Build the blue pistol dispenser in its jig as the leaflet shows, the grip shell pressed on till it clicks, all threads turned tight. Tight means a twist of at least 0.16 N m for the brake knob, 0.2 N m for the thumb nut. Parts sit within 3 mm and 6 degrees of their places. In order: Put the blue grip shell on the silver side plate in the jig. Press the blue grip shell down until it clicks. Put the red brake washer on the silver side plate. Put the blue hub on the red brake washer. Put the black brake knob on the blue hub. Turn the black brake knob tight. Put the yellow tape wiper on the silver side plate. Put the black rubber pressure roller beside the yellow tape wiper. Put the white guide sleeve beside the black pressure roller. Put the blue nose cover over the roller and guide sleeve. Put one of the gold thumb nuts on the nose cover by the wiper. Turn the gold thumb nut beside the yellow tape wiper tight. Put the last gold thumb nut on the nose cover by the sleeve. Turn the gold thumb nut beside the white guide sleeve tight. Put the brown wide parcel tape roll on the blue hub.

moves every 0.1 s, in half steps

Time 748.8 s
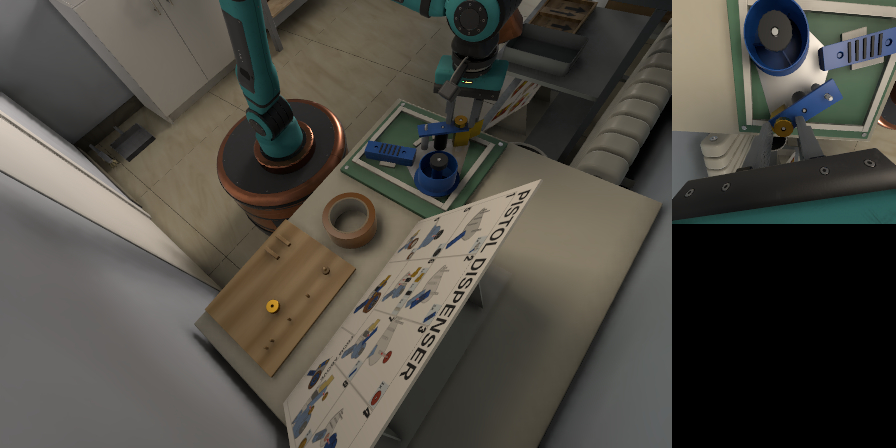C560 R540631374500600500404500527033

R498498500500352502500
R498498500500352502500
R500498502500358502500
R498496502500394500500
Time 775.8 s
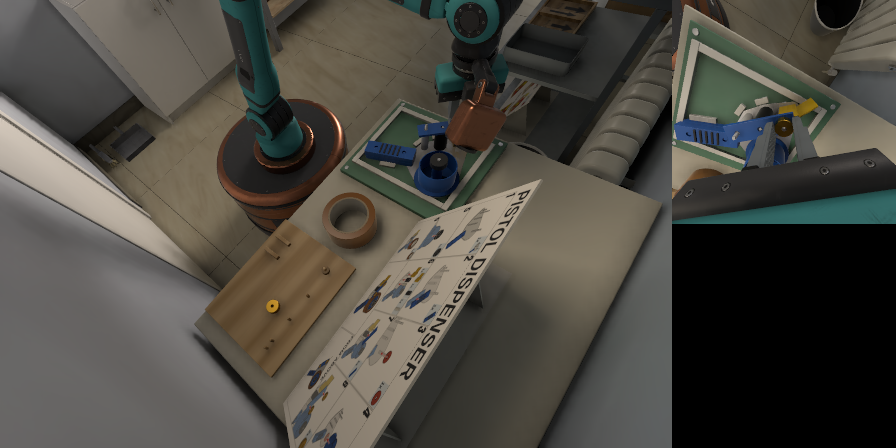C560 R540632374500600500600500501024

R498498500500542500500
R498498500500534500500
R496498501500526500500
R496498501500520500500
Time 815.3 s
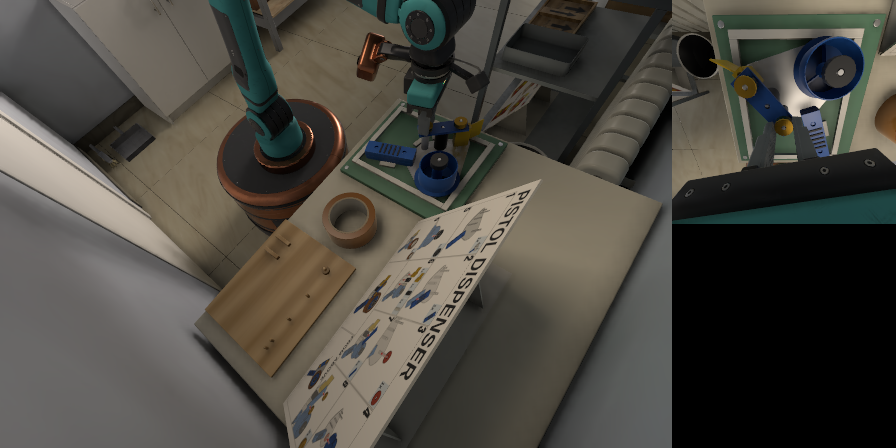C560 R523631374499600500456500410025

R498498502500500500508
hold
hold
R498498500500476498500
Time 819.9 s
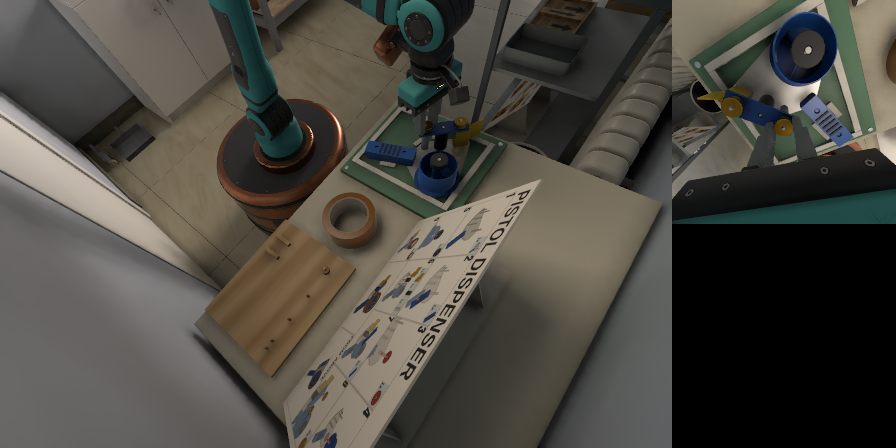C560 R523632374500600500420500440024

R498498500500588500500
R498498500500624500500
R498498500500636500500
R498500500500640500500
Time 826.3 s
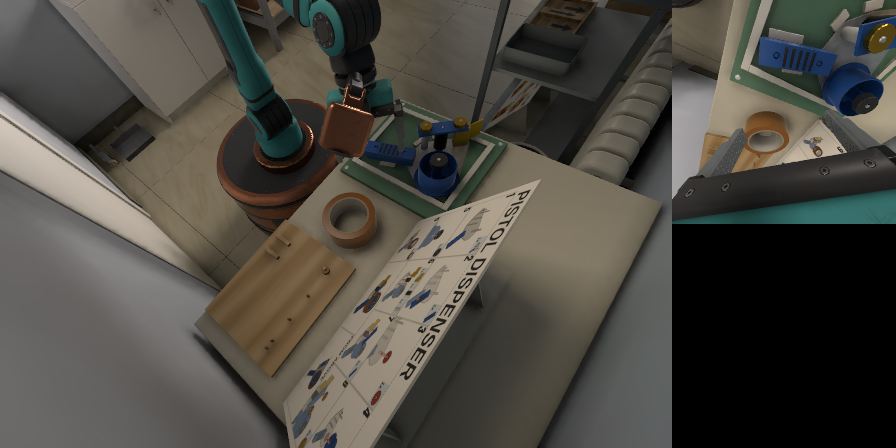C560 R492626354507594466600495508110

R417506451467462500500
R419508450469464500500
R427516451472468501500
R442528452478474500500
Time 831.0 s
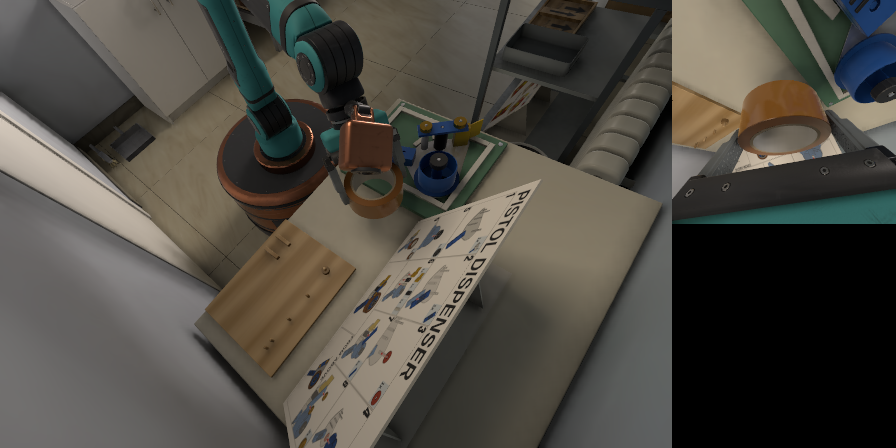C560 R497626337522585452590501543107

R623448558500478498500
R621452556500478498500
R614458553500478498500
R597482547500482498500
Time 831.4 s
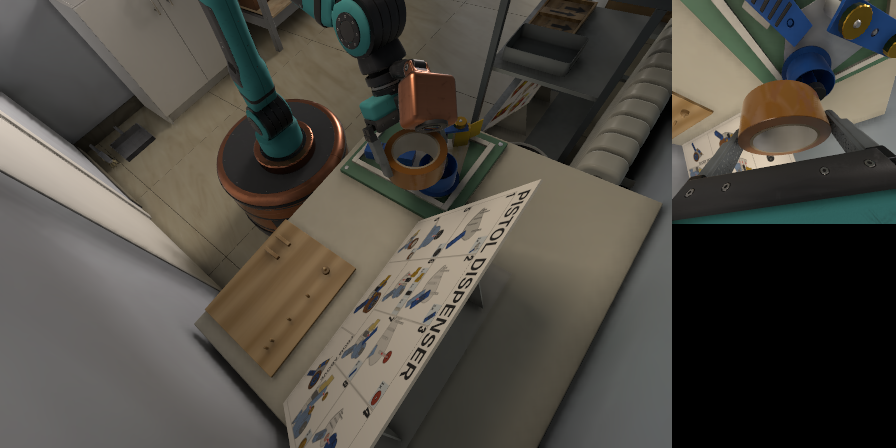C560 R517619346527585455585501553107

R574506537500488498500
R547530523
R525538514
R510530508500498500500
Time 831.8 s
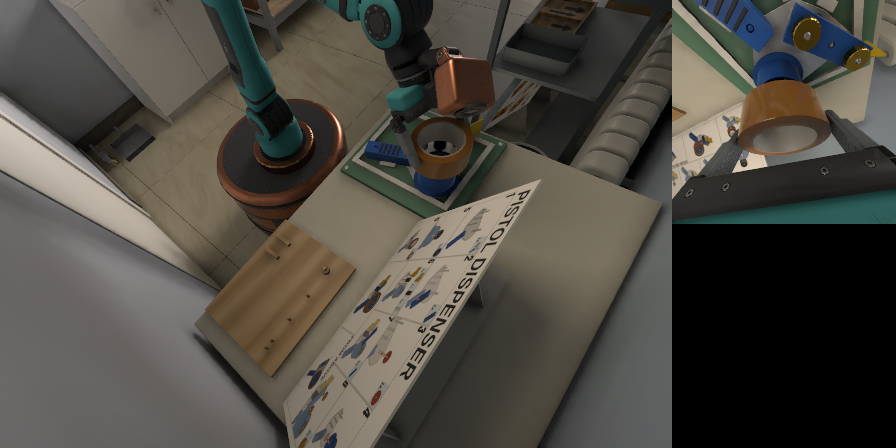C560 R527622351530585456582500557107

hold
R498504502
hold
hold
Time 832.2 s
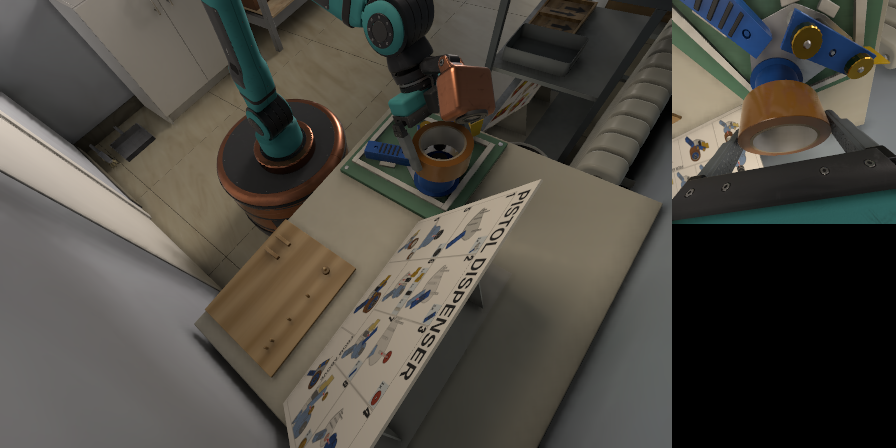C560 R527624351530585457581501558107

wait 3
R498500500
R498506500
R498510500
R498512502
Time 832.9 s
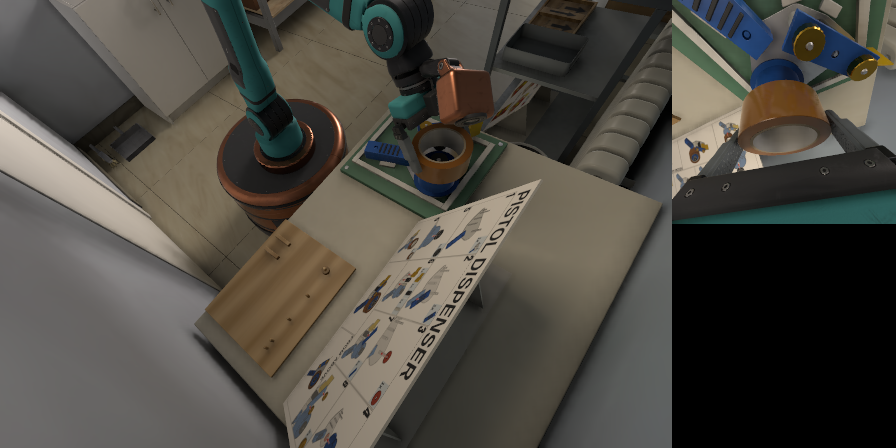C560 R527626351530585457581501558107

R496512503
R496512503
R498512500
R498512500
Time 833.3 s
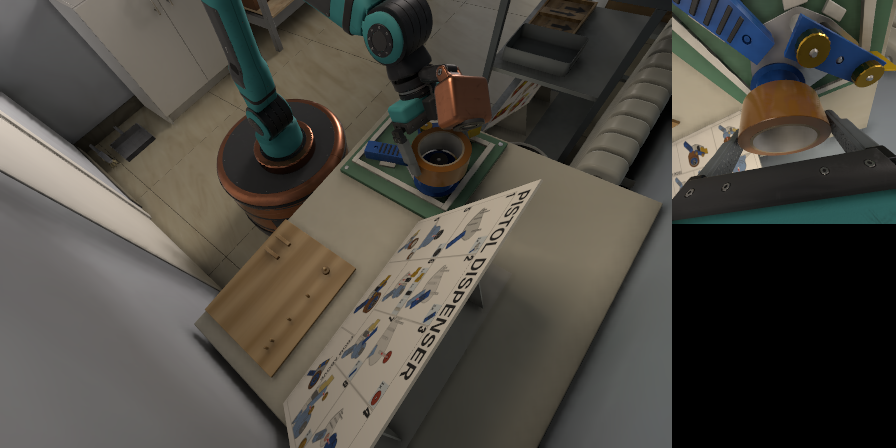C560 R527628351530585457581501558107

R498512502
R498510502
hold
hold
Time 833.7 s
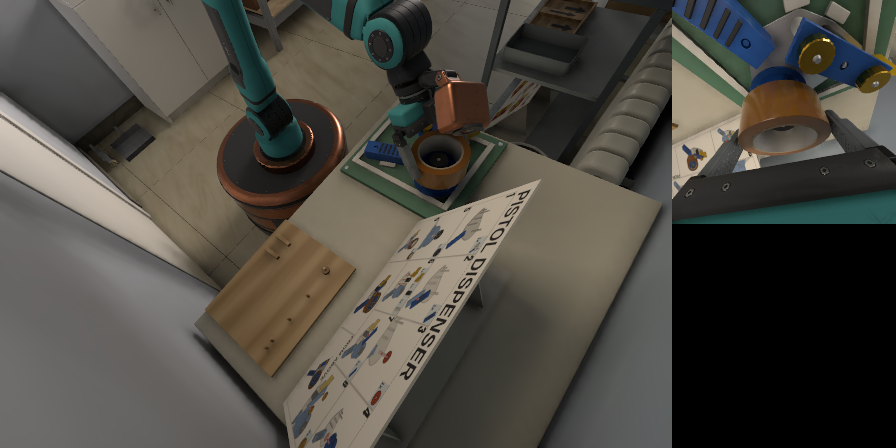C560 R527630351530585457581501558107

hold
hold
R498512502
R498526502
R498538502
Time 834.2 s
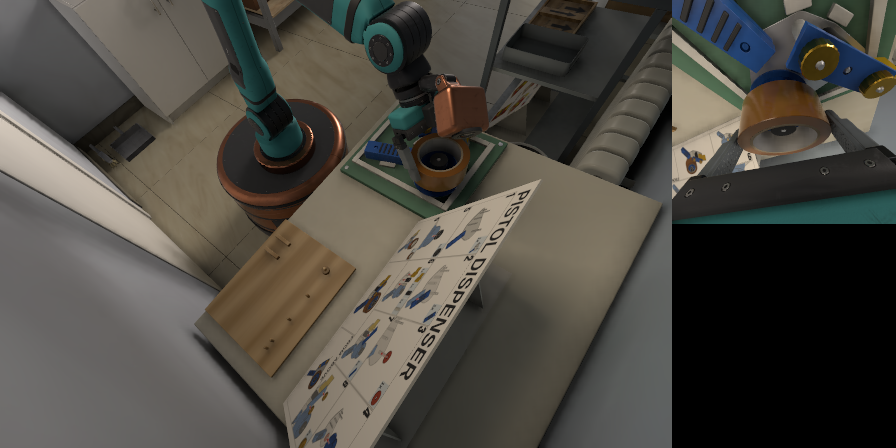C560 R527633351530585457581501558107

R498540500
R498532500
R498522500
R498512502
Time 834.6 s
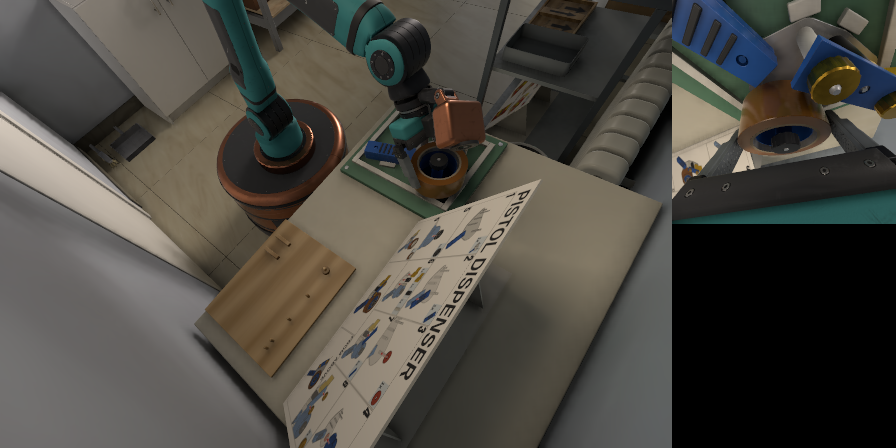C560 R527639351530585457581501558107

hold
hold
hold
R498496502500500500510
hold
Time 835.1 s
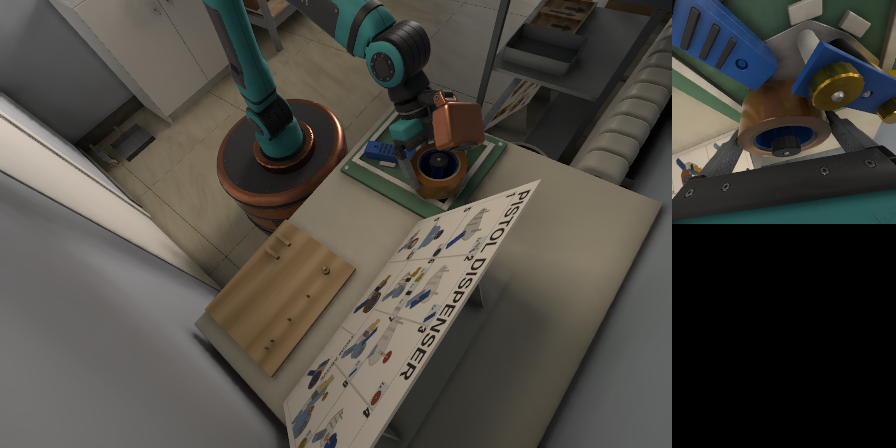C560 R527639351530585457581501558110

hold
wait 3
R492486510
R484470521
R471446540
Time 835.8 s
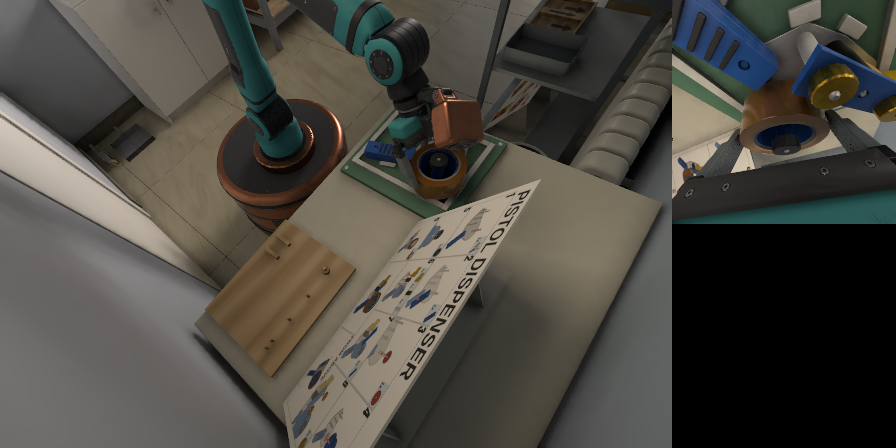C560 R526638352530585457581501558110

R464424554
R460404559502496502500
R464390556505490503500
R470386546509486504500
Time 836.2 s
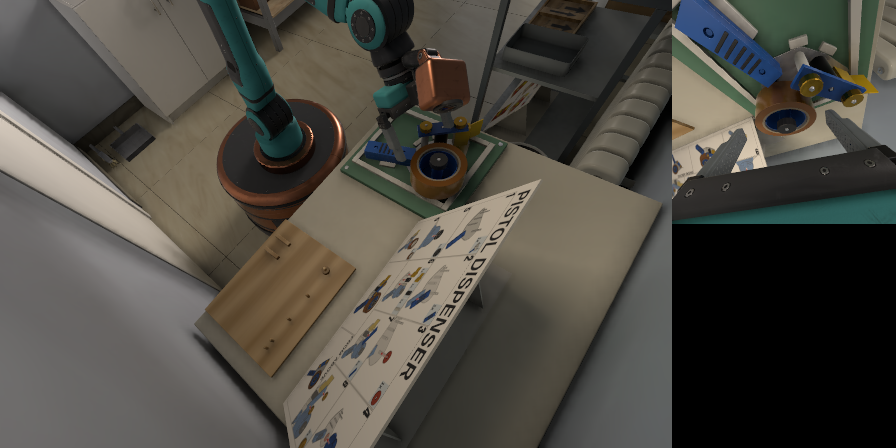C560 R520624360530585458580501559110

R477390537511484506500
R481410530509488504500
R485434525505492503500
R489460518
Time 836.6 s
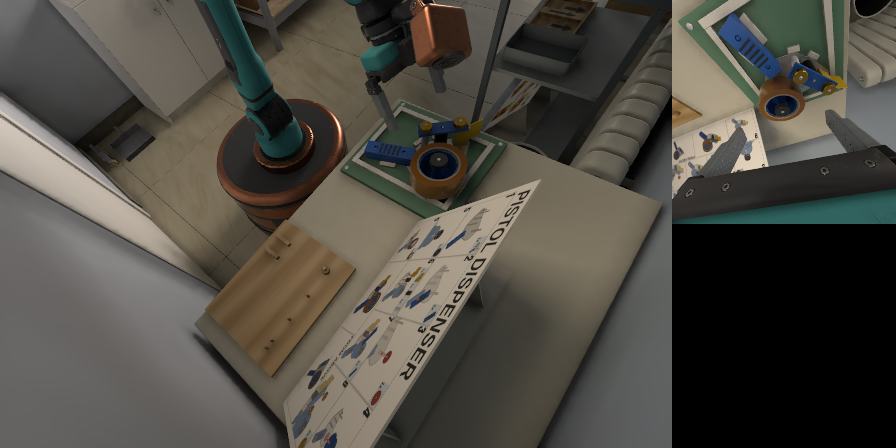C560 R517609366531588464576500565110

hold
hold
R498498500
hold
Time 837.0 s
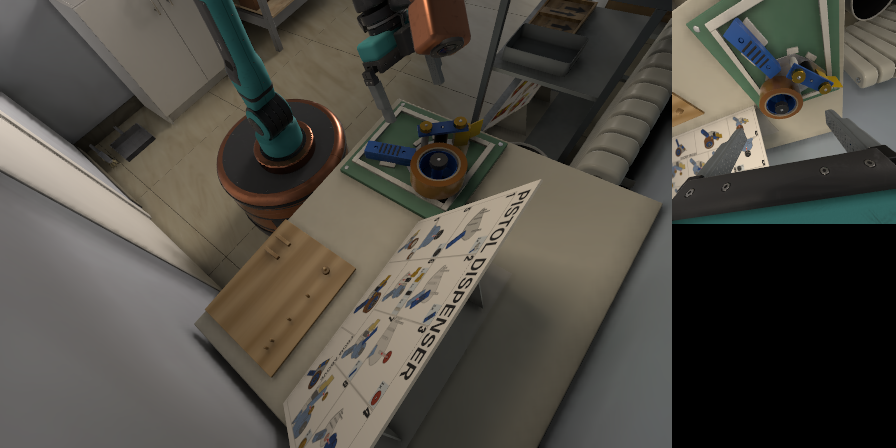C560 R516607367531588464575500566110

hold
hold
hold
hold
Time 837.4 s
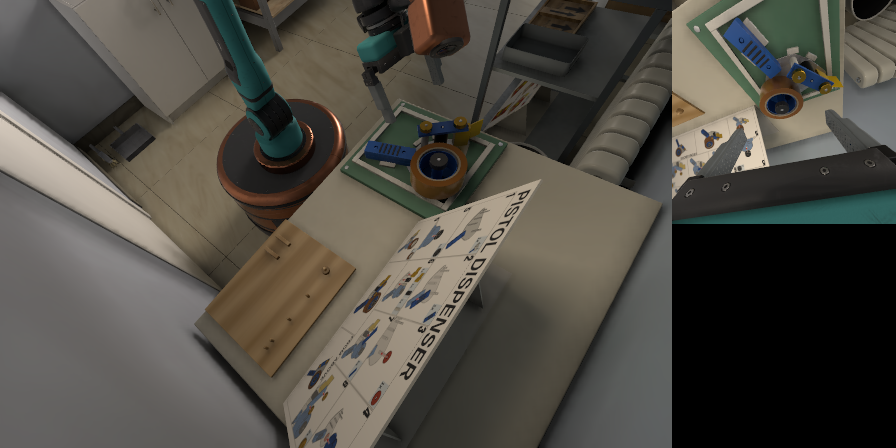C560 R516607367531588464575500566110

hold
hold
hold
hold
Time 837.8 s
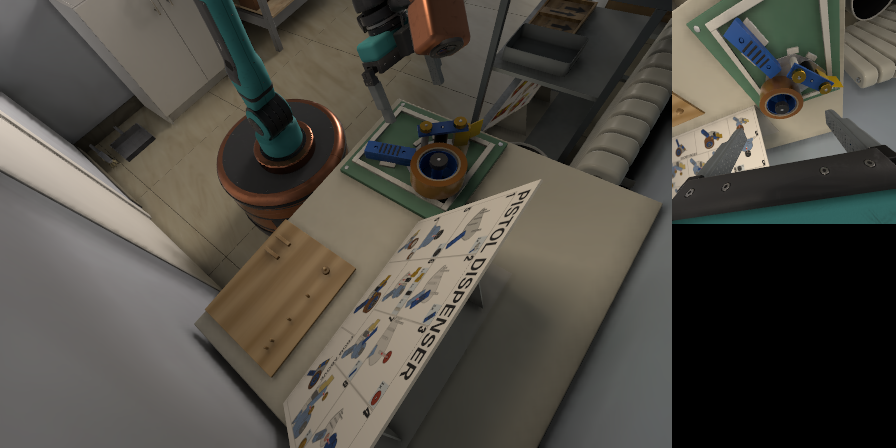C560 R516607367531588464576500566110

done
